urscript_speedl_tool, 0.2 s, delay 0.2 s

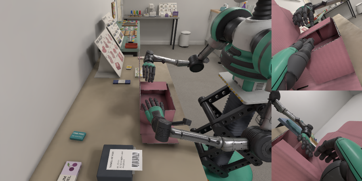R 83 464 808, -12 73 -67, 6 -67 -74, 61, tips 15 9 125, 21 84 126, 4 84 125, -12 85 122, -27 86 109. L 105 549 584, 7 87 48, 19 46 -87, 27, tips 48 -106 74, 27 -143 97, 4 -153 102, -18 -145 98, -40 -123 86. Base. Camera 560, 0 55 84, 100 0 0

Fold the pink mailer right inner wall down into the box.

speedl(in_tool([0.015, -0.017, 0.054, 0.58, -0.18, -0.14]), a=5) # right
rq_move(99) # right
set_thumb([0.000, 0.003, -0.005]) # right
set_index([0.000, 0.000, 0.000]) # right
set_middle([0.000, 0.000, 0.000]) # right
set_ring([0.000, 0.000, 0.000]) # right
set_little([0.000, 0.000, 0.000]) # right
speedl(in_tool([0.000, 0.000, 0.000, 0.00, 0.00, 0.00]), a=5) # left
rq_move(181) # left
set_thumb([0.000, 0.000, 0.000]) # left
set_index([0.000, 0.000, 0.000]) # left
set_middle([0.000, 0.000, 0.000]) # left
set_ring([0.000, 0.000, 0.000]) # left
set_little([0.000, 0.000, 0.000]) # left
set_base([0.000, 0.000, 0.00])
